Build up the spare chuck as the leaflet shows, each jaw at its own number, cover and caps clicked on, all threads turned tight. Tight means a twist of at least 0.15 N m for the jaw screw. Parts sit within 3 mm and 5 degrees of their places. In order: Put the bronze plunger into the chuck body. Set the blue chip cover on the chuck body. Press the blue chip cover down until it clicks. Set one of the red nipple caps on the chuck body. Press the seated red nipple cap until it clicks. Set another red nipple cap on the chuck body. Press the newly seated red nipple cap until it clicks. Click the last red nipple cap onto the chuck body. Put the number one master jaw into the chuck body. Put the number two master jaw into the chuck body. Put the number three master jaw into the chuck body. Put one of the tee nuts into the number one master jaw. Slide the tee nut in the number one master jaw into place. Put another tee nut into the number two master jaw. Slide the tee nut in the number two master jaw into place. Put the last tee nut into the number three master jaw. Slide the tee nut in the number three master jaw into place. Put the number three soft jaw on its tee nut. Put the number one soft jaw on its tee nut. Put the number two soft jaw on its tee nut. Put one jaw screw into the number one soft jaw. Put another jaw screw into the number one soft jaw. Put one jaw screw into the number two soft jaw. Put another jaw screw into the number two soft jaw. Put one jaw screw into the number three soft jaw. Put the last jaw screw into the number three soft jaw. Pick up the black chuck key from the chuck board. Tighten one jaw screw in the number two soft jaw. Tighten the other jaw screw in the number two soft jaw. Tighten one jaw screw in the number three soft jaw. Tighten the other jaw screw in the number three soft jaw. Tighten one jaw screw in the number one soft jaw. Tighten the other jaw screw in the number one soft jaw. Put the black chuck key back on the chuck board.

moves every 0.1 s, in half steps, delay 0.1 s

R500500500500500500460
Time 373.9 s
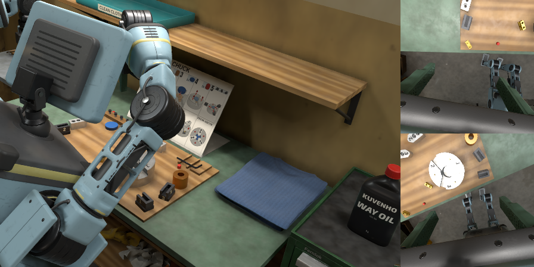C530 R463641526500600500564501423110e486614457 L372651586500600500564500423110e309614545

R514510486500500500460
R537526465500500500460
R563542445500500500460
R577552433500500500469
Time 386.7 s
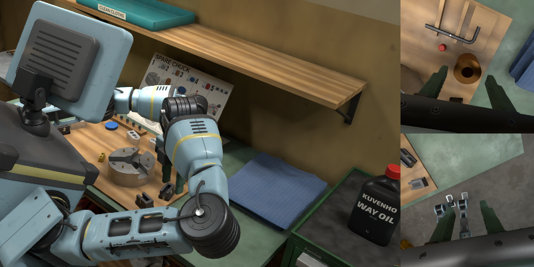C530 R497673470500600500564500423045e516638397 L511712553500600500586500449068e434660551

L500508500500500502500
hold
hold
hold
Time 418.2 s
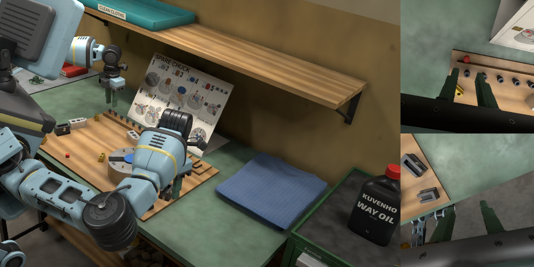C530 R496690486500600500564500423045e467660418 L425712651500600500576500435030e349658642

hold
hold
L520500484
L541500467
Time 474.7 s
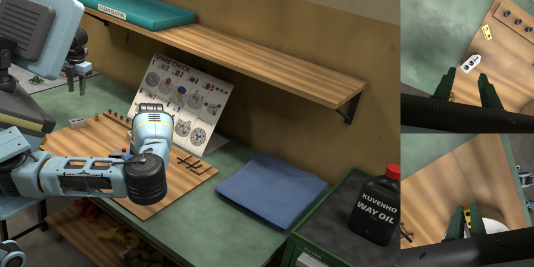C530 R476710531500600500420500440011e481657453 L396690627500600500592500462041e324653646

R490498512
R492500510500500500510
R496500506500500500509
hold
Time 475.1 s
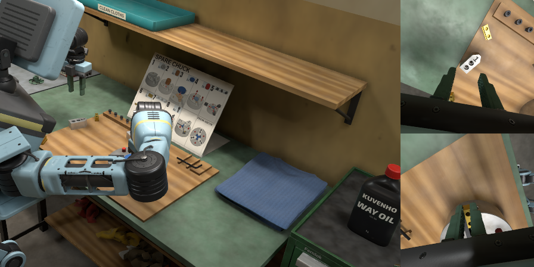C530 R474710533500600500420500440014e481656456 L396690627500600500592500462041e324653646

hold
R500496498
R500488500
R498486502
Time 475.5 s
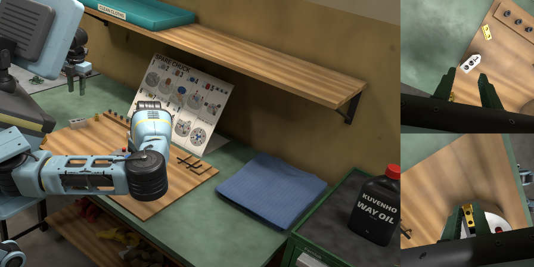C530 R474709533500600500420500440020e481656456 L396690627500600500592500462041e324653646

R494492508e498486510
R490498512e500492512
R494504510e502502508
R498508504e500500504
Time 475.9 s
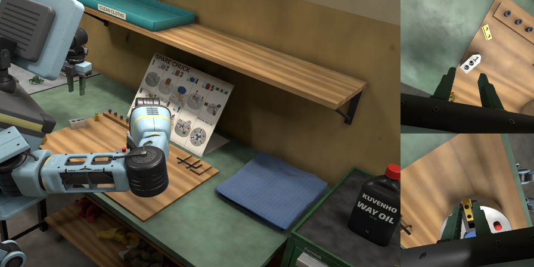C530 R473707535500600500420500440020e481654458 L396690627500600500592500462041e324654646

hold
hold
hold
R500502500500500500480
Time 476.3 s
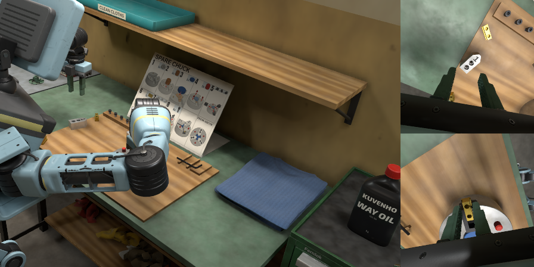C530 R473708535500600500420500440020e481654458 L396690627500600500592500462041e324654646

hold
hold
hold
R498500502
R494500508
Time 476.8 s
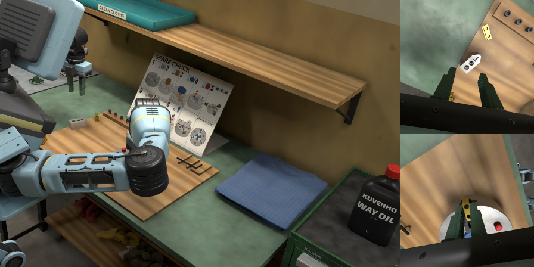C530 R473708535500600500420500440012e481654458 L396690627500600500592500462041e324654646

R492500512
R490500514
R490500514
R490500514
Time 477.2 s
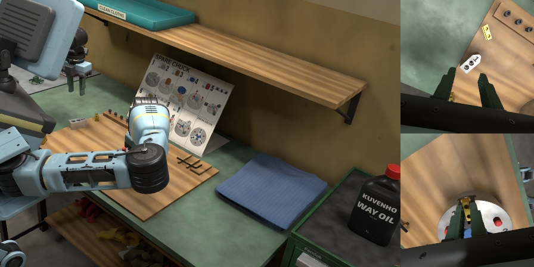C530 R471708538500600500420500440012e482654461 L396690627500600500592500462041e324654646

R492500512
hold
hold
hold
R500500502502500500510
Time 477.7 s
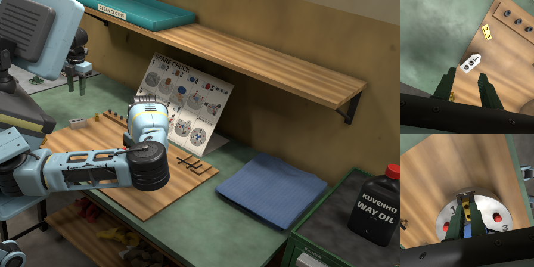C530 R469708540500600499420500440012e482654463 L396690627500600500592500462041e324654646

hold
R500500500500500500500
hold
hold
hold
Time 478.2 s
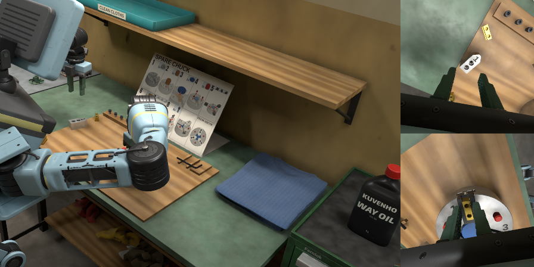C530 R469708540500600500420500440022e482654463 L396690627500600500592500462041e324654647

R500488500 L470500497500500500487
R504474496 L440500493
R520458478 L414498490
R539446455 L400498488e406508492
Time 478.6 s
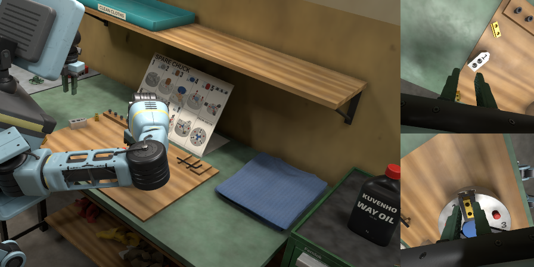C530 R470705539500600500420500440022e481653463 L387691626500600500592500462028e318655647

R557442437 L398498488
R563448429 L402500488
R553464441 L422502489
R539474457 L446500493
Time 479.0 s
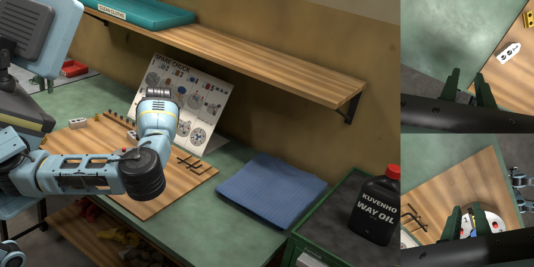C530 R482693525500600500420500440022e480651450 L366690623500600500592500462028e297658644

R522486478 L474500498
L492500500
L500500500
hold
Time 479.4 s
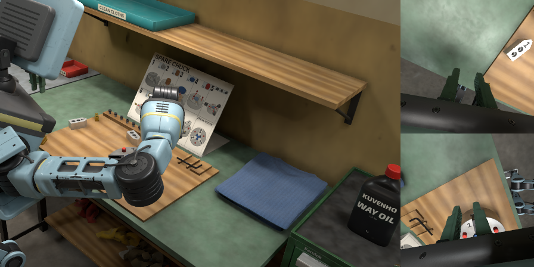C530 R486690521500600500420500440022e478651445 L361690622500600500592500462028e290660642

hold
B500497501
B501492504
B502487506
B502482508
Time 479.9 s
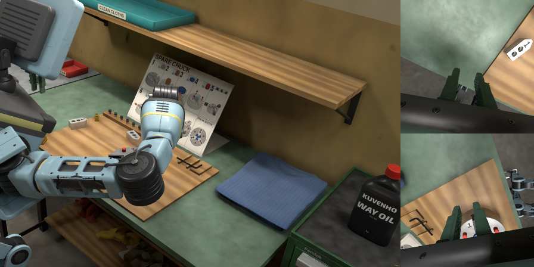C530 R487690521501600500420500439022e480651445 L361691622500600500593500462028e291660641

B503478511
B504474513
B504470514
B504467515
